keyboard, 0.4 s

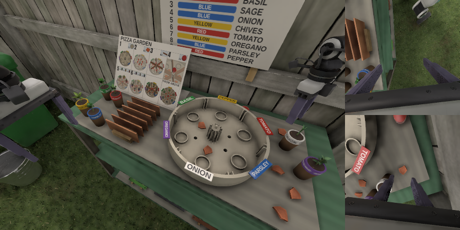R 489 412 383, 7 99 -12, 87 0 50, 53. L -357 354 247, 0 100 0, -36 0 -93, 128. Base. Head -5 46. Camera 523, 0 72 69, 100 0 0

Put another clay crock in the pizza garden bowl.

R> a1 f35
